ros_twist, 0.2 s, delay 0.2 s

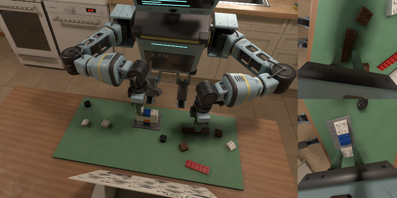R 456 -89 114, 0 0 -100, 100 2 0, 31. L 457 175 52, 0 0 -100, 98 18 0, 31. Base. Camera 1080 52 843, -68 -11 -72, -17 99 1

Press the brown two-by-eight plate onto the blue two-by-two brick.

right_twist: {linear: {x: 0.004, y: 0.005, z: -0.017}, angular: {x: 0.00, y: 0.00, z: -0.02}}
right_gripper: {position: 0.016}
left_twist: {linear: {x: 0.000, y: 0.000, z: 0.000}, angular: {x: 0.00, y: 0.00, z: 0.00}}
left_gripper: {position: 0.031}
cmd_vel: {linear: {x: 0.000, y: 0.000}, angular: {z: 0.00}}
